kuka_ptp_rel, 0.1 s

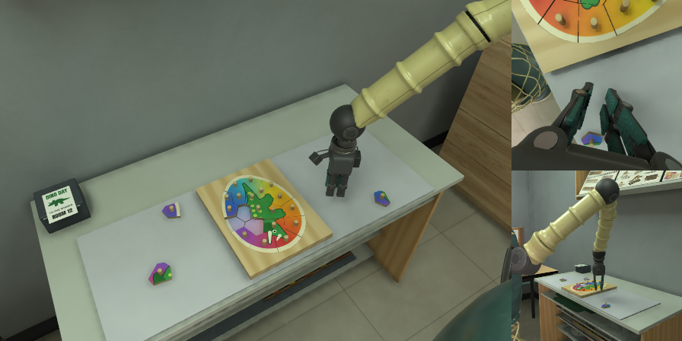R joints 161 45 -6 129 -66 -43 6, 526 -427 90, 1 1 -100, 48 -88 0, 24. Torso joints 520. Camera 284 319 944, 39 -57 -72, -84 -55 -2

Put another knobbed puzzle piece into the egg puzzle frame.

PTP_REL {A1 2.59, A2 -0.78, A3 -5.30, A4 1.38, A5 -0.13, A6 2.37, A7 -1.47}
